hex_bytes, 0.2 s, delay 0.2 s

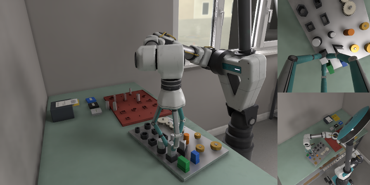R 90 386 531, 1 100 0, 93 -1 -38, 18, tips 0 -14 199, 12 8 199, -16 10 199. Base. Camera 1301, -2 34 94, 100 5 0

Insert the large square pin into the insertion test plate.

801802838800800800FA9800800800800800800800800800800800800
